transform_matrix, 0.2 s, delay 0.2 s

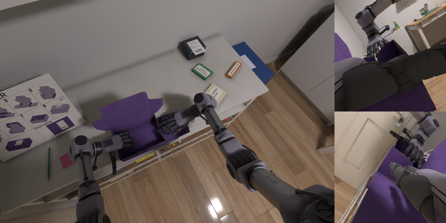R 456 -201 812, 2 26 -97, 6 96 26, 29, tips 56 104 74, 30 143 97, 5 153 102, -20 145 98, -44 120 88. L 463 88 823, -10 -37 -93, -4 93 -36, 71, tips 120 4 40, 24 -81 126, 5 -84 123, -14 -83 121, -42 -113 95. Base. Camera 215 -25 1662, 38 -18 -91, -42 -91 0
right matrix: -0.998 0.058 0.017 0.456 0.061 0.964 0.257 -0.201 -0.001 0.258 -0.966 0.812; gripper: 0.029; thumb: 0.056 0.104 0.074; index: 0.030 0.143 0.097; middle: 0.005 0.153 0.102; ring: -0.020 0.145 0.098; little: -0.044 0.120 0.088
left matrix: -0.994 -0.043 -0.103 0.463 -0.003 0.931 -0.365 0.088 0.111 -0.363 -0.925 0.823; gripper: 0.071; thumb: 0.120 0.004 0.040; index: 0.024 -0.081 0.126; middle: 0.005 -0.084 0.123; ring: -0.014 -0.083 0.121; little: -0.042 -0.113 0.095
base: 0.000 0.000 0.000

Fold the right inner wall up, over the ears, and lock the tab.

right matrix: -0.975 0.215 0.058 0.422 0.222 0.943 0.249 -0.244 -0.001 0.255 -0.967 0.817; little: -0.044 0.123 0.085
left matrix: -0.992 -0.054 -0.116 0.461 -0.010 0.938 -0.346 0.088 0.127 -0.342 -0.931 0.816; gripper: 0.070; index: 0.024 -0.080 0.126; middle: 0.005 -0.083 0.124; ring: -0.014 -0.080 0.122; little: -0.042 -0.115 0.094
